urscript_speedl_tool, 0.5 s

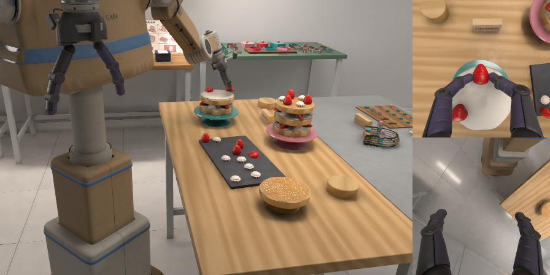R -204 221 678, 0 100 0, 61 0 79, 126, tips 0 -74 146, 0 74 147. L 117 505 1747, 38 92 7, 22 -1 -98, 27, tips 0 21 146, 0 -22 147. Base. Camera 1522, 1 40 92, 100 -3 0

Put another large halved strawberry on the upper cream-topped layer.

speedl(in_tool([-0.001, -0.001, 0.000, 0.00, 0.00, 0.00]), a=5) # right
rq_move(0) # right
set_thumb([0.000, 0.000, 0.000]) # right
set_index([0.000, 0.000, 0.000]) # right
speedl(in_tool([-0.010, -0.001, 0.023, 0.00, 0.00, 0.00]), a=5) # left
rq_move(230) # left
set_thumb([0.000, 0.000, 0.000]) # left
set_index([0.000, 0.000, 0.000]) # left
set_base([0.000, 0.000, 0.000])
